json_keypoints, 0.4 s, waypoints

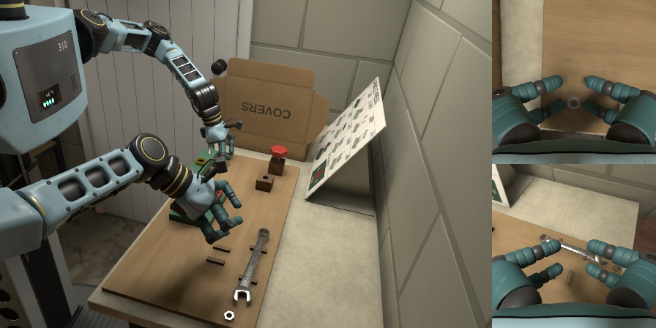R 531 -153 991, 76 14 -64, 18 -98 0, 30, tips 19 -23 109, 19 23 109, -19 23 109, -19 -23 109. L 451 286 862, 34 -2 -94, -9 -100 -1, 26, tips 19 21 109, 19 -21 109, -19 -21 109, -19 21 108. Base. Camera 563 -669 1443, -4 85 -52, 99 9 7
{"right": {"points": [440.0, -169.7, 1067.8, 526.2, -128.8, 991.0, 535.0, -177.6, 990.8], "thumb": [18.6, -22.8, 108.9], "index": [18.6, 23.0, 108.9], "middle": [-18.6, 23.3, 109.0], "ring": [-18.6, -23.3, 108.7]}, "left": {"points": [410.7, 288.7, 975.3, 449.4, 263.1, 862.3, 453.3, 308.5, 862.5], "thumb": [18.6, 20.8, 109.3], "index": [18.6, -21.0, 109.4], "middle": [-18.6, -20.7, 108.6], "ring": [-18.6, 20.7, 108.4]}, "base": [0.0, 0.0, 0.000]}

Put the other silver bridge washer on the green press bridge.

{"right": {"points": [440.1, -169.4, 1068.0, 526.3, -128.7, 991.1, 535.0, -177.3, 991.0], "thumb": [18.6, -22.8, 109.2], "index": [18.6, 22.6, 109.1], "middle": [-18.6, 23.2, 109.0], "ring": [-18.6, -23.4, 108.8]}, "left": {"points": [410.3, 289.0, 973.7, 450.0, 271.5, 860.9, 452.5, 300.6, 861.0], "thumb": [18.6, 11.8, 109.3], "index": [18.6, -12.5, 109.4], "middle": [-18.6, -13.6, 109.4], "ring": [-18.6, 13.5, 109.2]}}
